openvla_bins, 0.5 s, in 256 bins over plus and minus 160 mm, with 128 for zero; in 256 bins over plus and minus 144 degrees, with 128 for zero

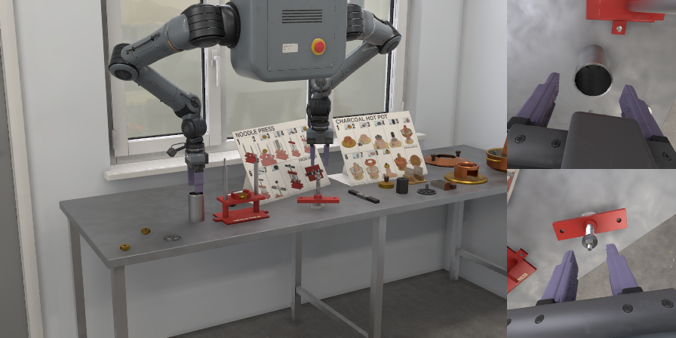R 242 -25 2430, 1 97 25, 100 0 -2, 38. L -204 58 2325, 0 97 26, 34 24 -91, 80. Base. Camera 1529, 0 -97 -25

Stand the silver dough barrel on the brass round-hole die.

128 128 128 128 128 128 103 128 146 131 128 128 128 217 128 128 128
